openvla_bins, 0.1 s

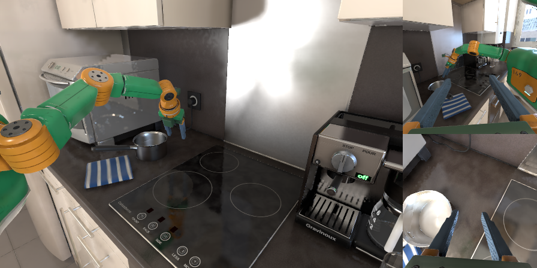R -97 1 868, 5 58 81, 95 22 -21, 48. L -599 -106 602, 100 8 -2, -5 36 -93, 80. Camera 457, 0 -91 -41

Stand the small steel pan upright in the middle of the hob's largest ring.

128 128 128 128 128 128 153 128 128 128 128 128 128 255
